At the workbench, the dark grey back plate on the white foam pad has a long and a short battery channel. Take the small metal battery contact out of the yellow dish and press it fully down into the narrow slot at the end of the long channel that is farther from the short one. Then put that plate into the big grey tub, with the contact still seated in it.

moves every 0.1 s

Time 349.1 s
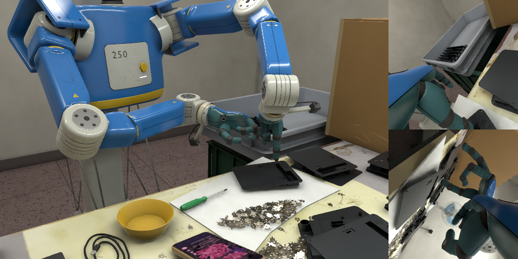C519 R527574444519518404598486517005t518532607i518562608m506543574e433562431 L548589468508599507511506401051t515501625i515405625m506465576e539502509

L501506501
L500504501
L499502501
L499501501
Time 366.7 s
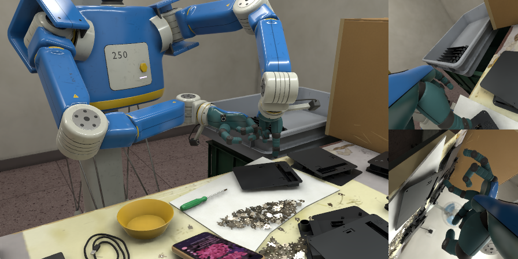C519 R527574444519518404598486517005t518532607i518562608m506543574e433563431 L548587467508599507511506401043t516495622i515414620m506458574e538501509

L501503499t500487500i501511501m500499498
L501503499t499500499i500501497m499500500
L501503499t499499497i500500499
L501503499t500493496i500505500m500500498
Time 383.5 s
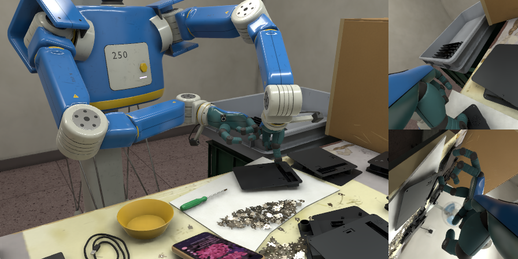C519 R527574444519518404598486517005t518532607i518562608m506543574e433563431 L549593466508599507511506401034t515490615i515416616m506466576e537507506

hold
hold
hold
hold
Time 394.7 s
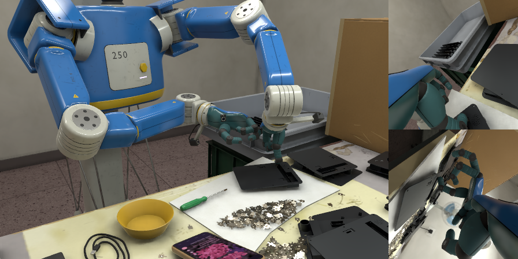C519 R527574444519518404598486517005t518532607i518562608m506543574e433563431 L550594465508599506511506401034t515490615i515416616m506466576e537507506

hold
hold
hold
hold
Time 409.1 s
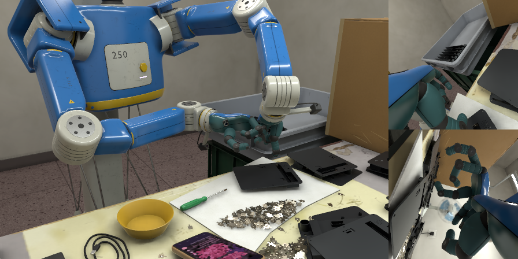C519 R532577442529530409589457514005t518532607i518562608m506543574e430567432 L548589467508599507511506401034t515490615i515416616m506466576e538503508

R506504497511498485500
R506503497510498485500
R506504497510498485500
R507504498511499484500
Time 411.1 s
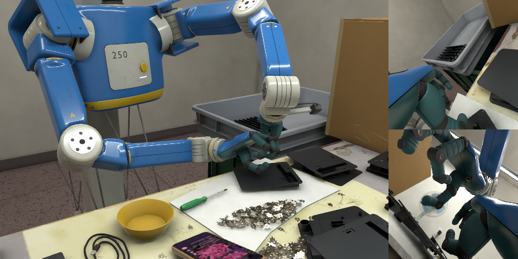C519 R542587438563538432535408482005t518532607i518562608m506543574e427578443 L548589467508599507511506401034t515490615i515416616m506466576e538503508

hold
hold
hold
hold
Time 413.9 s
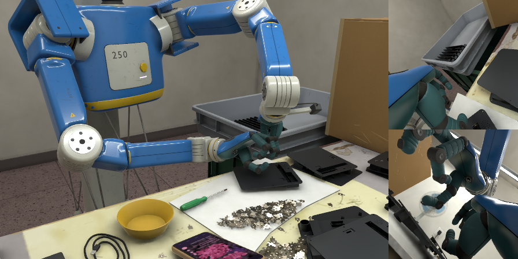C519 R542587438563538432535408482005t518532607i518562608m506543574e427578443 L548589467508599507511506401034t515490615i515416616m506466576e538503508

hold
hold
hold
hold
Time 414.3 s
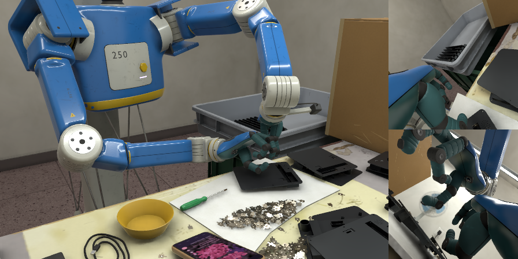C519 R542587438563538432535408482005t518532607i518562608m506543574e427578443 L548589467508599507511506401034t515490615i515416616m506466576e538503508

hold
R500499499501500500500 L500500499
R502500496502500501500 L501502498
R503501495502500501500 L502504498
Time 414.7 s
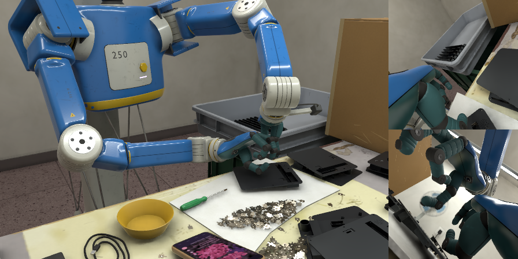C519 R543587437563539432536409480005t518532607i518562608m506543574e427578443 L548589466508599507511506401034t515490615i515416616m506466576e538504507

R503501495502500501500 L503504499
R502501497503499501500 L502503499
R500501499503499501500 L502502499
R499501500503500501500 L501503499
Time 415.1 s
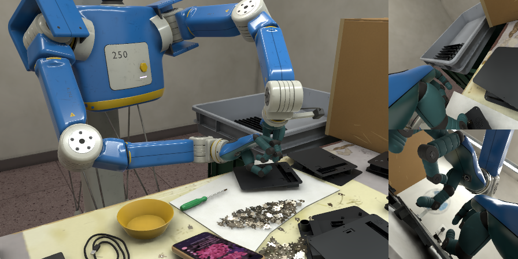C519 R544588436562542434537410477005t518532607i518562608m506543574e427577442 L550591465508599507511506401034t515490615i515416616m506466576e537506506

R499501500 L501504500
R500501500502500501500t499499500
R500501500
L499499500
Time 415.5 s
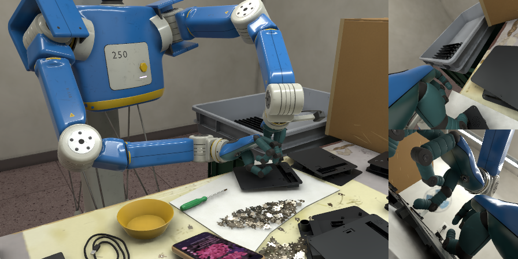C519 R544589436562545436538411475005t518533606i518562608m506543574e427577443 L550593465508599507511506401034t515490615i515416616m506466576e537507506

hold
hold
Rt500498500
Rt500497501
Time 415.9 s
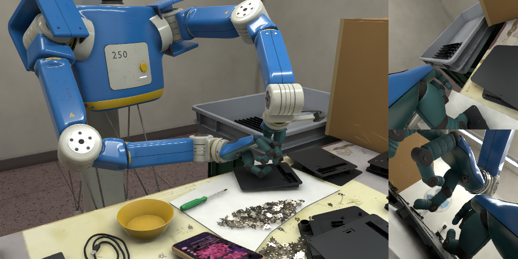C519 R544589436562545436538411474005t517533606i518562608m506543574e427578443 L550593465508599507511506401034t515490615i515416616m506466576e537507506

Rt500497501
hold
Rt500497501
hold
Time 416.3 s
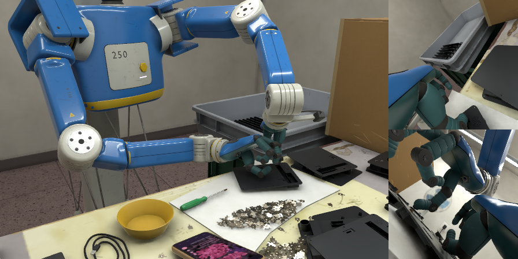C519 R544589436562545436538411474005t517533606i518562608m506543574e427577443 L550593465508599507511506401034t515490615i515416616m506466576e537507506

hold
Rt500497501
hold
hold
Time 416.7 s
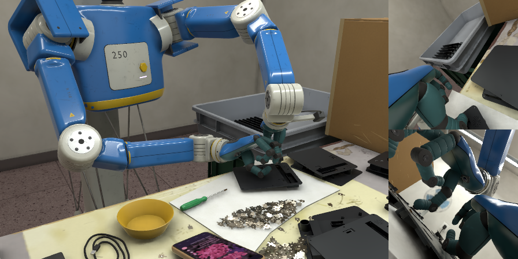C519 R544589436562545436538411474006t517532606i518562608m506543574e427577443 L550593465508599507511506401034t515490615i515416616m506466576e537507506

hold
hold
hold
hold
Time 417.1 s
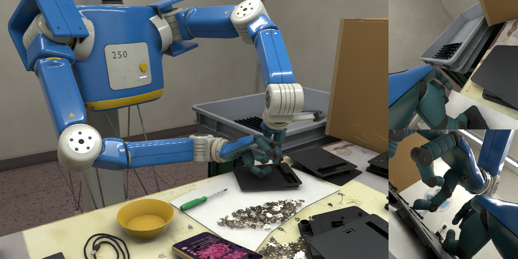C519 R544589436562545436538411474006t517532606i518562608m506543574e427577443 L550593465508599507511506401034t515490615i515416616m506466576e537507506

hold
hold
hold
hold
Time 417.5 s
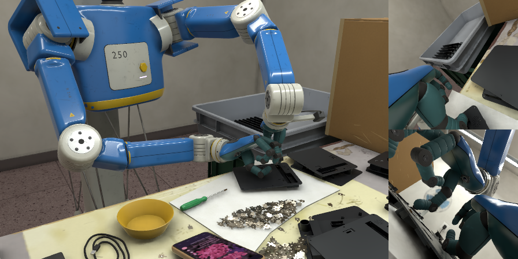C519 R544589436562545436538411474006t517532606i518562608m506543574e427577443 L550593465508599507511506401034t515490615i515416616m506466576e537507506

hold
hold
Rt501497501
hold
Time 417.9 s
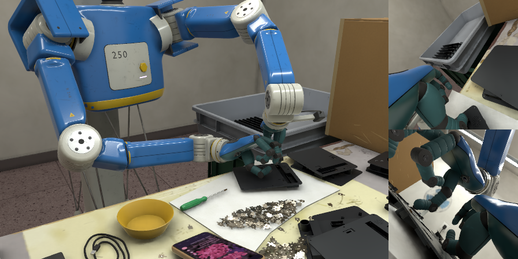C519 R544589436562545436538411474006t518532606i518562608m506543574e427577443 L550593465508599507511506401034t515490615i515416616m506466576e537507506

hold
hold
Rt500497500
hold
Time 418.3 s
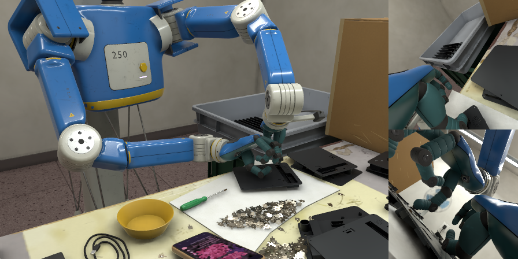C519 R544589436562545436538411474006t518532606i518562608m506543574e427577443 L550593465508599507511506401034t515490615i515416616m506466576e537507506

Rt500498500
hold
Rt500498500
Rt500497500
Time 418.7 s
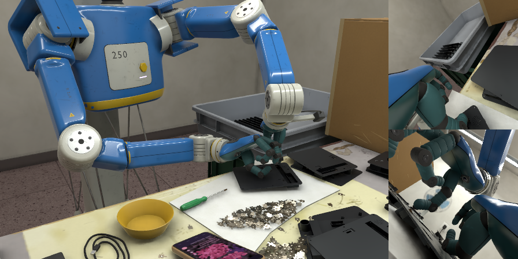C519 R544589436562545436538411474006t518532605i518562608m506543574e427577443 L550593465508599507511506401034t515490615i515416616m506466576e537507506

hold
Rt500496501
Rt500496501
hold
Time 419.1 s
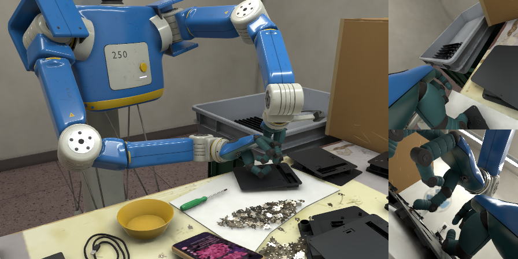C519 R544589436562545436538411475006t518532605i518562608m506543574e427577443 L550593465508599507511506401034t515490615i515416616m506466576e537507506

Rt500495501
hold
hold
Rt500495501
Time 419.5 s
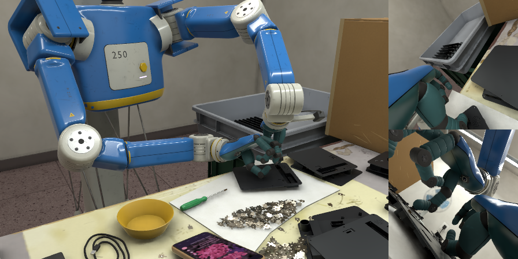C519 R544588436562545436538411474007t518531604i518562608m506543574e427577443 L550593465508599507511506401034t515490615i515416616m506466576e537507506

Rt500494501
hold
Rt499494502
Rt499493502
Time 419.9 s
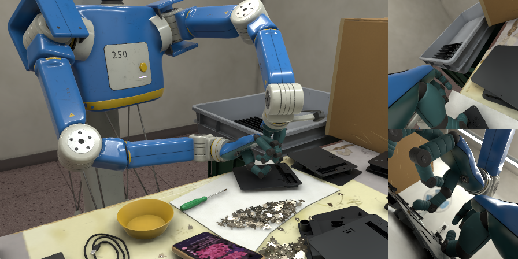C519 R544588436562545436538411474008t518530604i518562608m506543574e427577443 L550593465508599507511506401034t515490615i515416616m506466576e537507506

hold
Rt500492502
Rt500492502
Rt500493501
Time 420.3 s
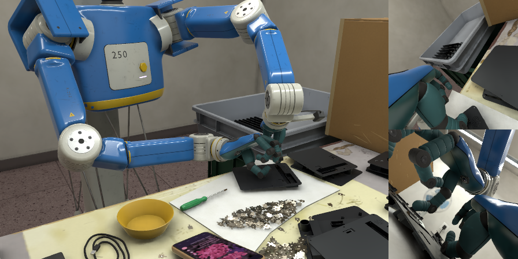C519 R544588436562545436538411474009t517528605i518562608m506543574e427577443 L550593465508599507511506401034t515490615i515416616m506466576e537507506

Rt500491502
Rt500494501
Rt500491503
Rt501494500
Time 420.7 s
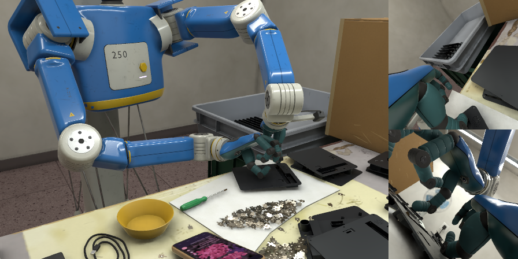C519 R544588436562545436538411474010t517528605i518562608m506543574e427577443 L550593465508599507511506401034t515490615i515416616m506466576e537507506

Rt501494501
R499504500t501493501
Rt501494501
Rt501493501
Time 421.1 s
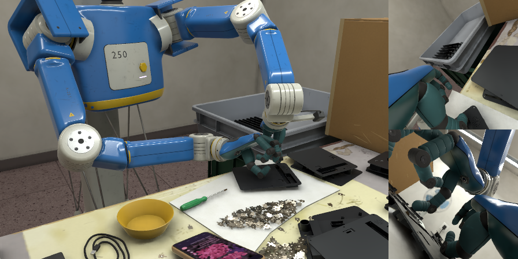C519 R544588436562545436538411474010t518528605i518562608m506543574e427577442 L550593465508599507511506401034t515490615i515416616m506466576e537507506

Rt501492503
Rt501494501
Rt501494501
Rt501493501
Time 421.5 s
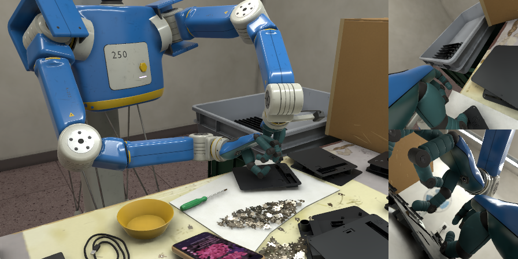C519 R544588436562545436538411474010t518528605i518562608m506543574e427577442 L550593465508599507511506401034t515490615i515416616m506466576e537507506

hold
Rt501494500
Rt501493501
Rt501493502
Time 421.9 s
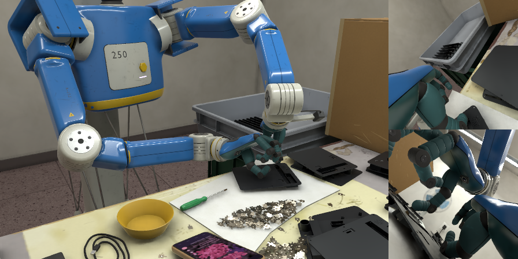C519 R544588436562545436538411474010t518528604i518562608m506543574e427577442 L550593465508599507511506401034t515490615i515416616m506466576e537507506

Rt501493502
hold
Rt501492501
Rt501494500
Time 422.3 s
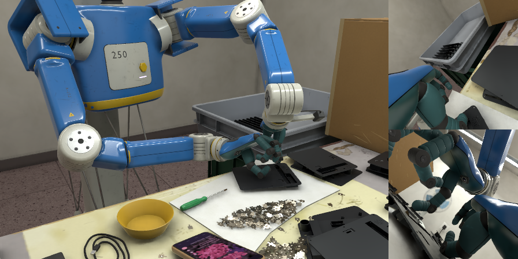C519 R544588436562545436538411474010t518528605i518562608m506543574e427577442 L550593465508599507511506401034t515490615i515416616m506466576e537507506

Rt501494501
Rt502493502
hold
Rt502493502
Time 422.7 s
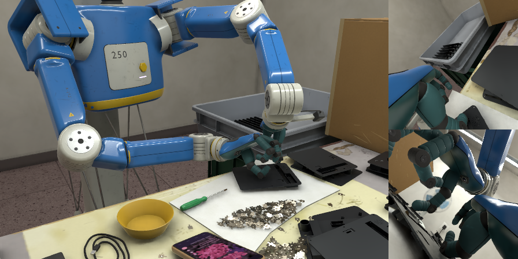C519 R544588436562545436538411475010t518528605i518562608m506543574e427577442 L550593465508599507511506401034t515490615i515416616m506466576e537507506

Rt501491503
Rt501494500
Rt501494501
Rt501493501
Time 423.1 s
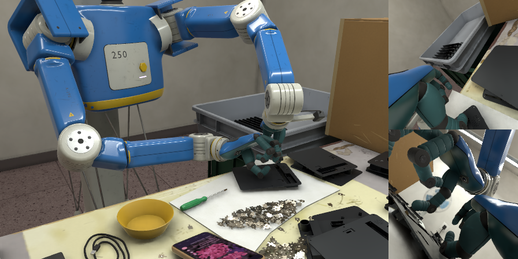C519 R544588436562545436538411475010t518528605i518562608m506543574e427577442 L550593465508599507511506401034t515490615i515416616m506466576e537507506

Rt502494502
Rt502493501
Rt502492502
Rt502494501
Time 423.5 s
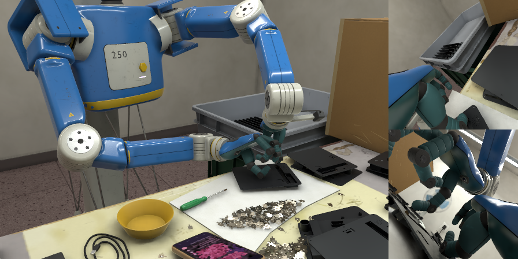C519 R544588436562545436538411474010t519528605i518562608m506543574e427577442 L550593465508599507511506401034t515490615i515416616m506466576e537507506

Rt502493501
Rt502493501
Rt501492502
Rt501494501
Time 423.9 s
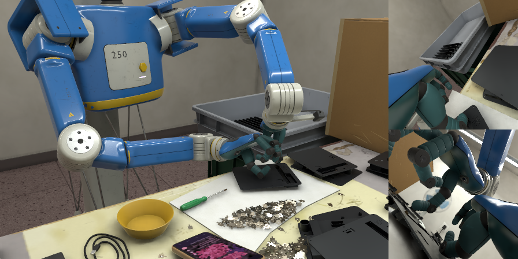C519 R544588436562545436538411475010t519527605i518562608m506543574e427577442 L550593465508599507511506401034t515490615i515416616m506466576e537507506

hold
Rt501493501
Rt501493502
hold
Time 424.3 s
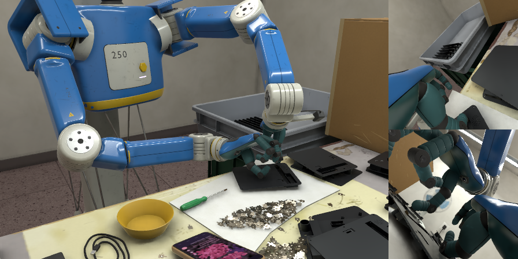C519 R544588436562545436538411474010t519528605i518562608m506543574e427577442 L550593465508599507511506401034t515490615i515416616m506466576e537507506

Rt501493501
Rt501492502
Rt501494501
Rt501494501
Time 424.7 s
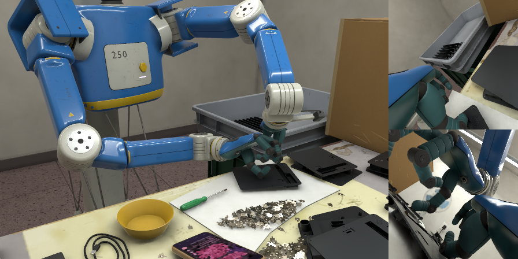C519 R544588436562545436538411474010t519527605i518562608m506543574e427577442 L550593465508599507511506401034t515490615i515416616m506466576e537507506

hold
Rt501493501
Rt501494500
hold
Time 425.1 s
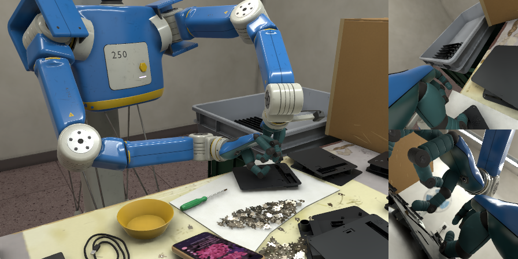C519 R544588436562545436538411474010t519528604i518562608m506543574e427577442 L550593465508599507511506401034t515490615i515416616m506466576e537507506

Rt501494502
Rt501492502
hold
Rt501494500
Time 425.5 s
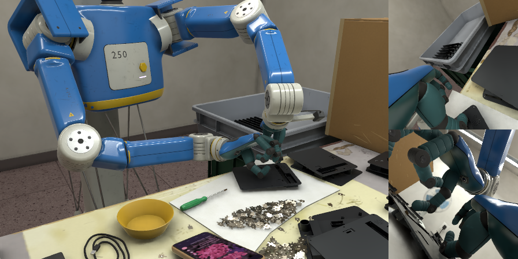C519 R544588436562545436538411474010t518527605i518562608m506543574e427577442 L550593465508599507511506401034t515490615i515416616m506466576e537507506

Rt501494501
hold
Rt502494501
Rt502494502
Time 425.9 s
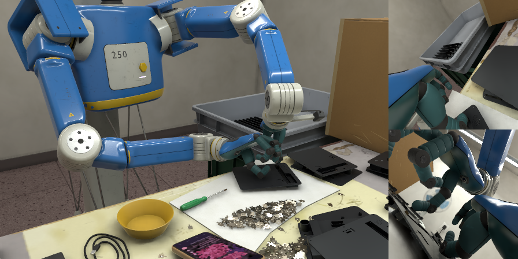C519 R544588436562545436538411474010t519528604i518562608m506543574e427577442 L550593465508599507511506401034t515490615i515416616m506466576e537507506

Rt501493502
Rt501492503
hold
Rt501494501
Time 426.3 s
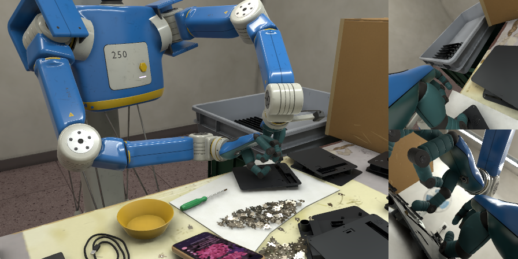C519 R544588436562545436538411474011t519527606i518562608m506543574e427577442 L550593465508599507511506401034t515490615i515416616m506466576e537507506

Rt501494500
hold
Rt501492502
R500504500t501494501
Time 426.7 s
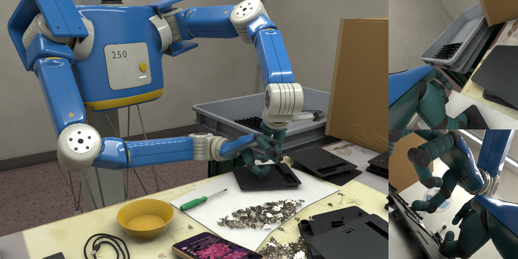C519 R544588436562545436538411474010t519527605i518562608m506543574e427577442 L550593465508599507511506401034t515490615i515416616m506466576e537507506

hold
Rt501494501
hold
Rt500492503
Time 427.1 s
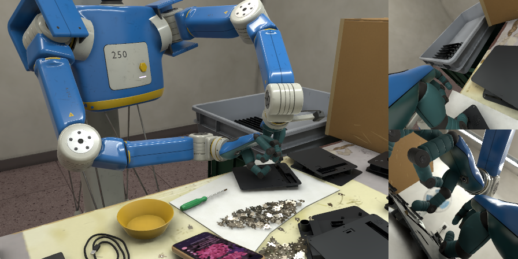C519 R544588436562545436538411474010t519528605i518562608m506543574e427577442 L550593465508599507511506401034t515490615i515416616m506466576e537507506

Rt500494500
Rt500494501
Rt501494501
hold
